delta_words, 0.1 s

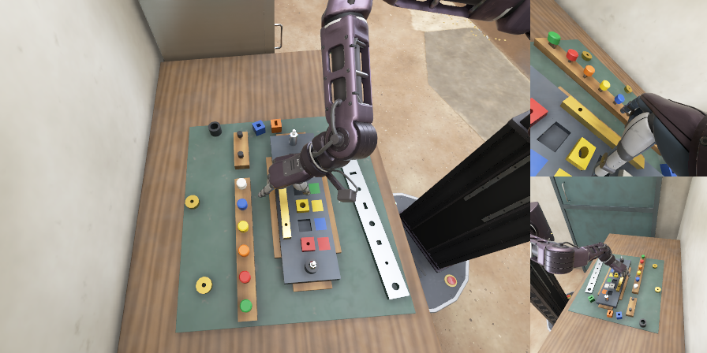R 22 534 237, -2 100 3, -100 -2 -5, 60, tips 12 -10 103, 13 88 104, 5 37 64, -8 34 55, -18 33 50. Base. Camera 599, -3 89 46, 100 3 0

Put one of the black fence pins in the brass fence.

R right 0 close 1t500501500i500499500m500500499r500500500l500500500 B500500500
